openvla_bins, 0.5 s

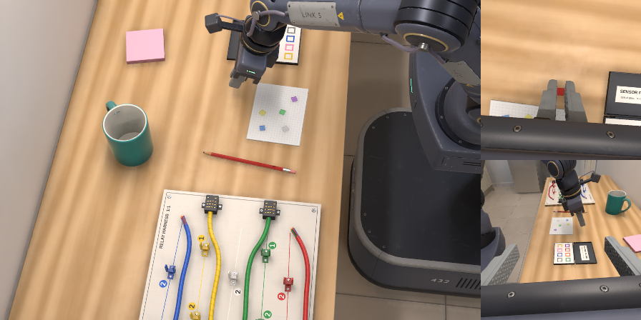R 102 -517 1365, -9 97 -20, -100 -9 4, 110. L -8 -155 1373, -30 43 85, 11 -87 48, 9. Camera 1165, -3 -49 -87

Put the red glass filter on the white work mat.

128 128 128 128 128 128 255 174 140 134 128 128 128 20
